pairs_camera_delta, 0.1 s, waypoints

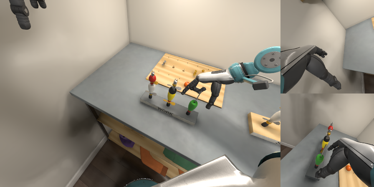R 215 20 459, -25 80 55, -77 -50 39, 59, tips 15 -2 125, 15 100 125, 6 44 74. L -224 -172 248, -14 64 75, 27 76 -59, 96, tips 15 12 123, 21 -106 124, 4 -106 125. Base. Head -19 50. Camera 1327, 0 -64 -77

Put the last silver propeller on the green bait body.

R: position x=+7 y=-35 z=+14 grip=-15 thumb thumb_x=+0 thumb_y=+10 thumb_z=-8 index index_x=-1 index_y=-12 index_z=-3 middle middle_x=+0 middle_y=+0 middle_z=+0 | L: position x=+0 y=+0 z=-1 rotation rx=+0.0 ry=+0.2 rz=-0.3 | base forward=+0 left=+0 turn_left=+0.0 | head pan=+0.2 tilt=+0.0
